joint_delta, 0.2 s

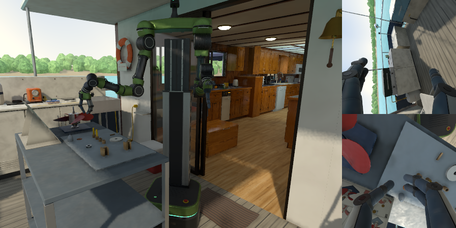R joints 40 9 102 -31 -85 -131, 405 -566 178, 0 0 -100, 7 100 0, 20, tips 0 -19 146, 12 18 147, -12 18 147. L joints 12 -14 140 0 -98 0, 495 313 331, 91 20 -37, -36 -8 -93, 126, tips 0 75 145, 12 -74 147, -12 -74 147. Torso joints 798. Base. Camera 1697 361 456, -96 -22 -20, -23 97 0

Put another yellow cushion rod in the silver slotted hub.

R402496465467484591500t500500500i500499500m500500500 L501500500501500499500i500500500m500500500 B500500500
